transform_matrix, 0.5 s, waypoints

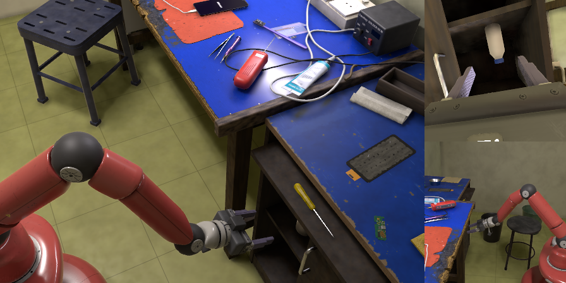R 108 -674 478, 38 -83 -41, 91 42 0, 82. Camera -529 -530 1524, 67 -2 -74, -3 -100 0
matrix: -0.171 0.909 0.381 0.108 0.372 0.417 -0.829 -0.674 -0.912 0.000 -0.410 0.478; gripper: 0.082

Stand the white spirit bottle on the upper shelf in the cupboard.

matrix: -0.172 0.907 0.384 0.103 0.374 0.421 -0.826 -0.663 -0.911 0.001 -0.412 0.481
